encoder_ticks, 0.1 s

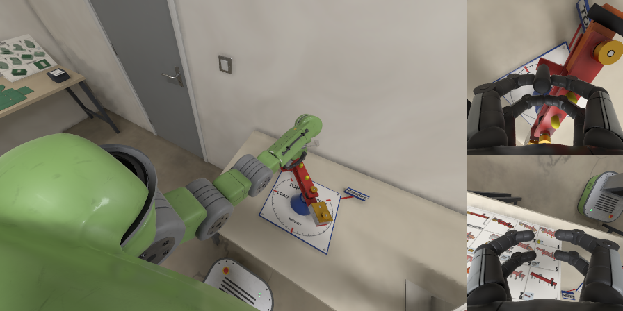R joints 73 -2 86 21 131 133 -50, 214 -649 242, 0 0 -100, -30 95 0, 28, tips 18 -22 130, 18 22 130, -18 22 130, -18 -22 130. L joints -16 40 22 34 40 -119 -155, 637 43 170, -1 1 -100, 86 -51 -1, 17, tips 18 13 130, 18 -21 131, -18 -6 130, -18 6 130. Torso joints 815. Base. Camera 95 36 855, 52 31 -79, 51 -86 0
2884,2027,3023,2287,3542,3557,1484,28,18,-22,130,18,22,130,-18,22,130,-18,-22,130,1871,2499,2303,2435,2506,692,289,17,18,13,130,18,-21,131,-18,-6,130,-18,6,130,815,0,0,2048

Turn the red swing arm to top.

2884,2028,3022,2286,3542,3557,1484,28,18,-22,130,18,23,131,-18,22,131,-18,-22,131,1871,2502,2301,2435,2506,695,285,19,18,15,130,18,-22,131,-18,-7,130,-18,7,130,815,0,0,2048
